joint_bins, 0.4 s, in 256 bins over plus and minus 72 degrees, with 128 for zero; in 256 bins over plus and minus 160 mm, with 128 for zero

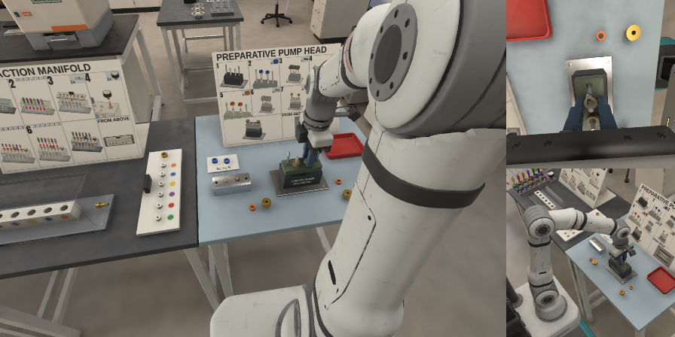R joints 11 6 121 -1 53 -103, 450 -79 943, 0 -1 -100, -100 -4 0, 20. Torso joints 393. Camera 2 139 1423, 67 -9 -74, -14 -99 0

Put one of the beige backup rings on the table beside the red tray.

128 126 126 128 132 128 37 128
